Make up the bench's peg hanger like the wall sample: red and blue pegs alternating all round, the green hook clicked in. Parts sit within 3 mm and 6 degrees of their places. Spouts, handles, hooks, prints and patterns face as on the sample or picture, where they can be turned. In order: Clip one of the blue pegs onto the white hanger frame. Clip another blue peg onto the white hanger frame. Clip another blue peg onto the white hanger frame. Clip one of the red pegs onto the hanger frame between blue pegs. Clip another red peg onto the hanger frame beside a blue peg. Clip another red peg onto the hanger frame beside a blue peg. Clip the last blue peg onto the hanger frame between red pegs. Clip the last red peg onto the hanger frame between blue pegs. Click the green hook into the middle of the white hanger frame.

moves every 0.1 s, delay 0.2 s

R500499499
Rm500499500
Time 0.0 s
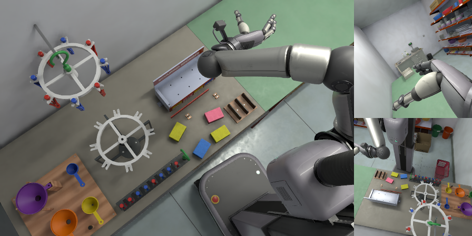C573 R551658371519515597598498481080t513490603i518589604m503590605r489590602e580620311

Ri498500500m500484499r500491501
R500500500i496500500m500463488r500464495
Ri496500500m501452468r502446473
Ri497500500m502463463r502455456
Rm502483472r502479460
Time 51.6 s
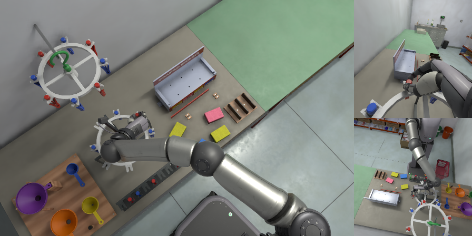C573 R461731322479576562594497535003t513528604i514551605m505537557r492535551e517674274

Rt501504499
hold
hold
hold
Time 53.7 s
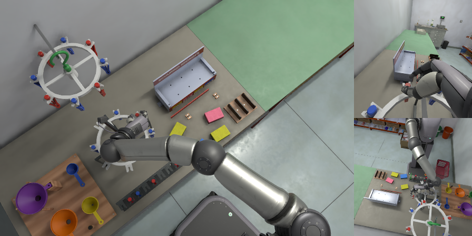C573 R462727321479575562594497535013t512521605i513557605m505536562r492534555e519670276

R538495452499503501500e519467511
R542497446499503501500e513462501
R545504445500504501500e506462492
R545514445500504500500e501474490
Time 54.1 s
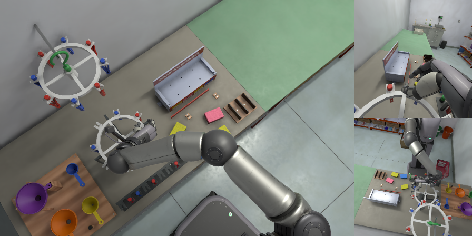C573 R472725309479576562594498534013t512521605i513557605m505536562r492534555e524659280

R543525448500505500500
R540533452499504500500
R535535458499504500500
R529534464499503500500
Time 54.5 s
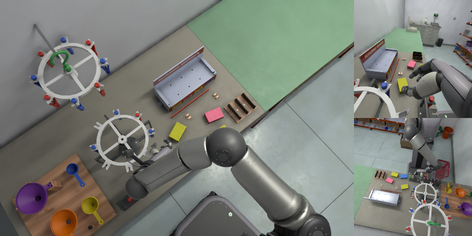C573 R487730292481575563595499530013t512521605i513557605m505536562r492534555e524653278

R521531475
R513529485
R506525495500501500500
R502521500
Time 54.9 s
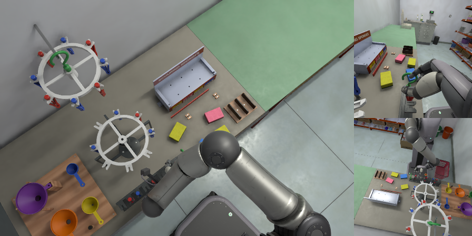C573 R496741281483576563596499527013t512521605i513557605m505536562r492534555e521659277

R500513501
hold
hold
hold
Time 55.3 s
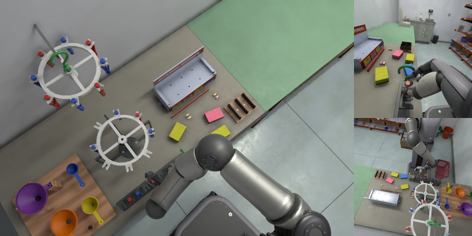C573 R497748281483576563596499526013t512521605i513557605m505536562r492534555e520663277

R499500499
R499500499500500501500
hold
R499500500
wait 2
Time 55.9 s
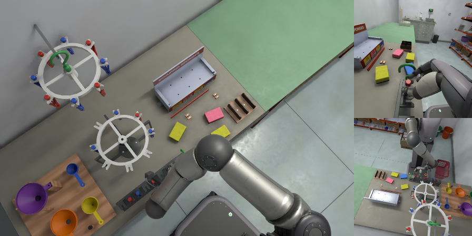C573 R497748281483576563596500526013t512521605i513557605m505536562r492534555e520663276

R500500499
hold
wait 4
Rt500506500i500494500
hold
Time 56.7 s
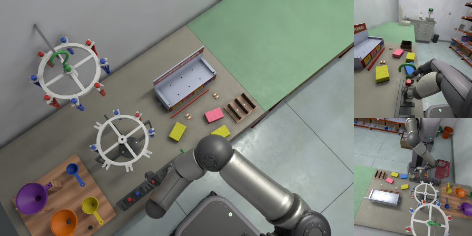C573 R496748281483576563596500526013t512521605i513557605m505536562r492534555e520663276

Ri500494500
Rt500505500i501495500
Rt500502499i500496499
Rt501505498i501494498m500500498r500500498
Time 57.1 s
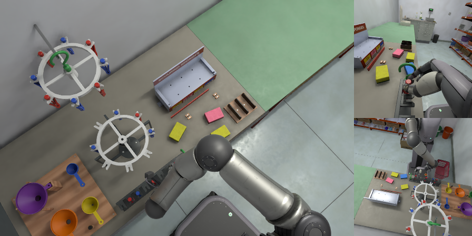C573 R496748281483576563596500526004t513527605i513551606m505536562r492534555e520663276

Rm500500497
Rt500506499i501494499r500500497
R500500499m500500497
Ri501494498r500500498
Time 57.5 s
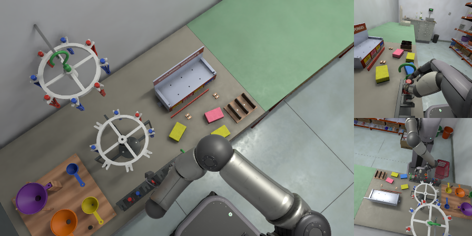C573 R496748281483576563596500526003t513528604i513550606m506536560r492534553e520663276

Rm500500498r500501498
hold
R500499499
R500497499
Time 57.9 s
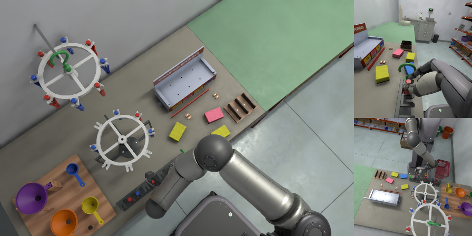C573 R496748281483576563596500526003t512528605i513550605m506536558r492535551e520663276

R501494498
R505493493
R511494486
R514494482500499500500
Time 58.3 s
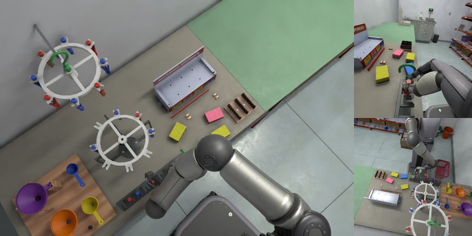C573 R497747280483576563596500526003t512528605i513550605m506536557r492535550e520662277

R514492482500497500500
R510485487500492500500
R507477493500487500500
R504468498500482500500
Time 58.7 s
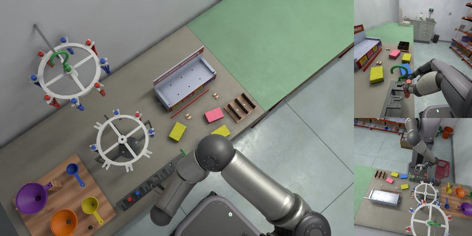C573 R501745275480576562596500530003t512528605i513550605m506536557r492535550e520660276

R503462500500478500500
R502460500500476500500
R500461499500476500500t502505499m500501499
R494467498500476500500
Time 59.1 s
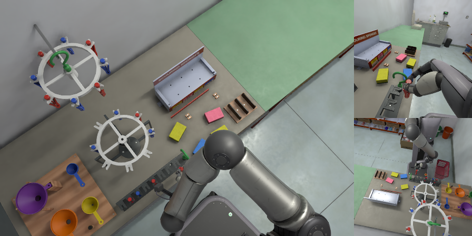C573 R502733274466576556586501551003t512528605i513550605m506536557r492535550e526648277

R486475497500476500500
R476485494500476500500
R468493493501476500500
R463498491501475500500
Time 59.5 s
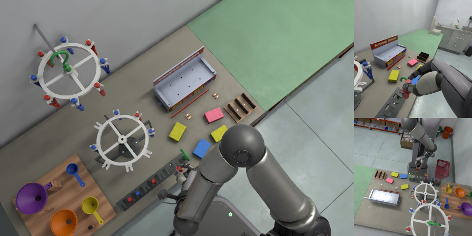C573 R498724273452576544569501573003t514527605i513550605m506537557r492535550e532639276

R461499491501475500500
R461500491500475500500
R461500491500476500500
R461500491500476500500
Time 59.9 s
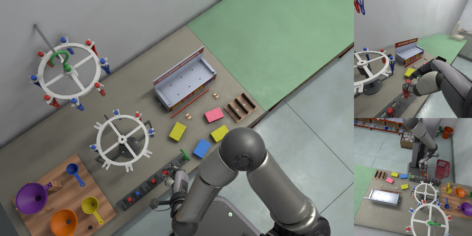C573 R485724270442576530546500589003t514527605i513550605m506537557r492535550e531638274

R461500491500475500500
R461500491500475500500
R461500491500475501500t500506498i501495499
R461500493500476501500
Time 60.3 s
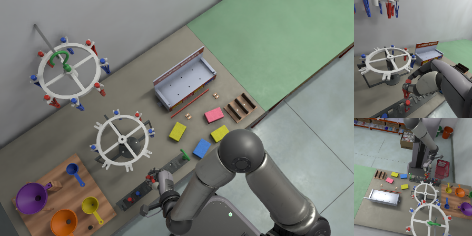C573 R472724266436576512519500598003t514527605i513550605m506537557r492535550e530638273

R461500495500475501500
R461500498500475500500
R461500502500475500500
R461499506500476500500
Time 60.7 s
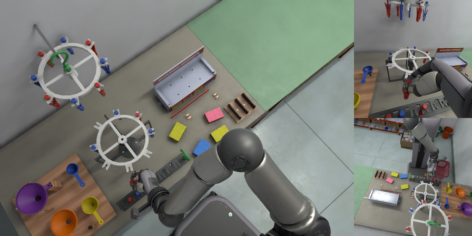C573 R458724264435576494491500600003t513528604i514550606m506537557r492535550e530639274

R462499510500476500500
R462499514500476500500
R463499517500476500500
R467499517500478501500
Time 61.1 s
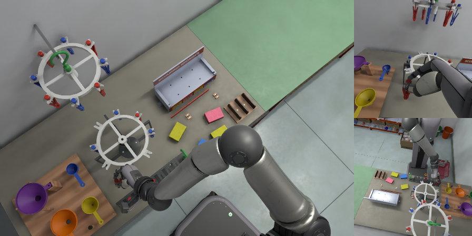C573 R445724266439576476464501593003t513528604i514550606m506537557r492535550e531642277

R472499515500481501500
R479499511500486501500
R485499507500491500500
R492499503500495500500
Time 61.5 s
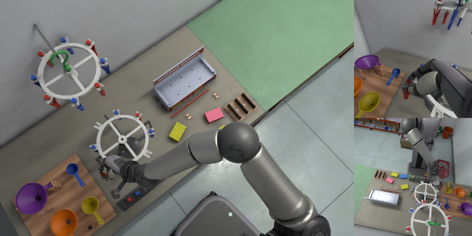C573 R435724270446575463443500582003t513528604i514550606m506537557r492535550e530646279

hold
hold
hold
R499506499499498500500
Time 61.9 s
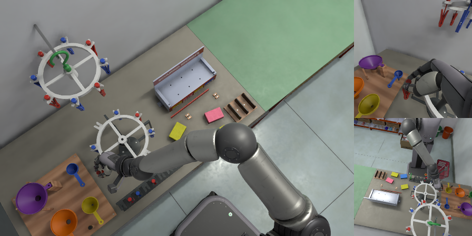C573 R433724271448576460440500580003t513528604i514550606m506537557r492535550e530647279

R498512499499496500500
R498516500500494500500
R500514502500494500500
R504511506
R507507510
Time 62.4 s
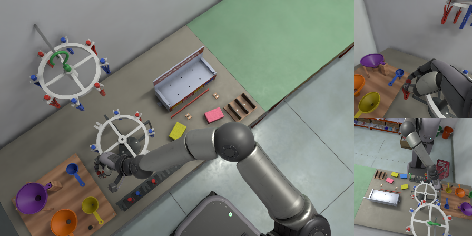C573 R433728271450575457436501577003t513528604i514550606m506537557r492535550e529652282

R508504513
R509502514
R508501513
R507500511
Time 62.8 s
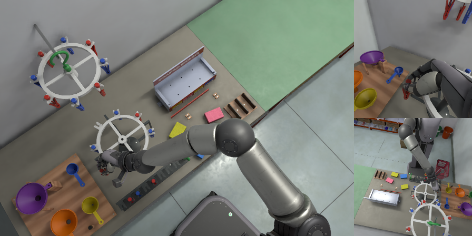C573 R435731275451575456434501575003t513528604i514550606m506537557r492535550e532654285

R504500507
R503500503
R501502501
R501503499
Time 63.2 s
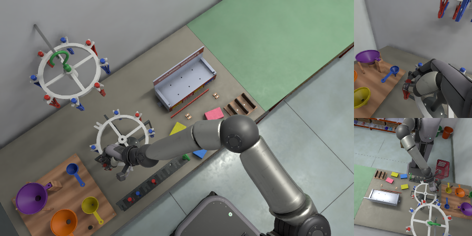C573 R437731278451575456434501575003t513528604i514550606m506537557r492535550e534654286

R500503499
hold
hold
hold
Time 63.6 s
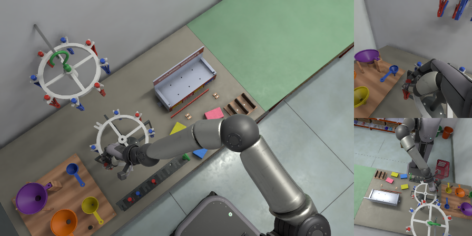C573 R437732279451575456434501575003t513528604i514550606m506537557r492535550e534655287

Rt500503499i500495499
Rt500501500i500498500
Rt500499500i500501500
Rt500498500i500502500
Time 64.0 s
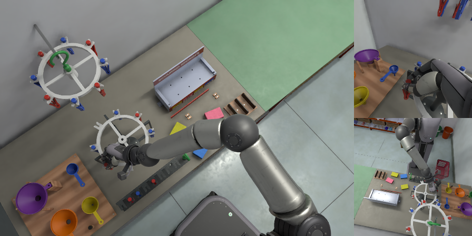C573 R437732279451575456434501575004t513528604i513551606m506537557r492535550e534656287

Rt500497500i500504500
Rt500496500i500505500
Rt500496500i500505500m500500502r500499502
Rr500499504
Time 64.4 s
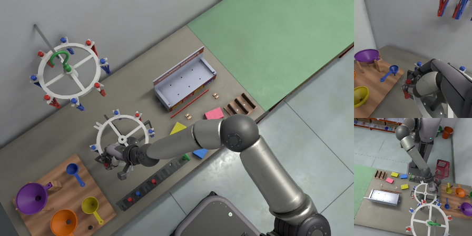C573 R437732279451575456434501575008t513525605i513554606m506537557r492535550e534656287

Ri499501499
Rm500500502r500500503
R500498499
R500491499m500500502
R501484498
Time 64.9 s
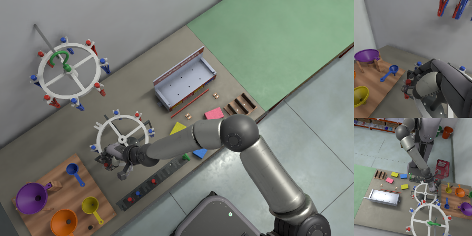C573 R437732279451575456434501575012t513522605i513557605m506537559r492534555e534655287

R504480493500503500500m500500502
R508481487501507500500
R514487477501513500500e503481493
R520494470501517500500
